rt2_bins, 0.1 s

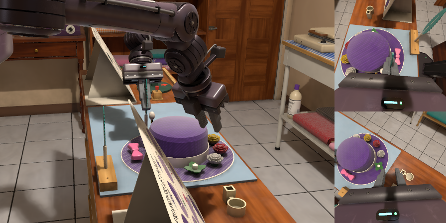R 608 -51 182, 31 39 -87, 79 -61 0, 28. L 449 165 143, 15 -60 -79, -97 -24 0, 1. Base. Camera 517 -929 546, -1 93 -36, 100 2 2

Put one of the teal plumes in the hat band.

0 128 128 128 128 128 128 191 128 128 125 128 128 128 255 128 128 128
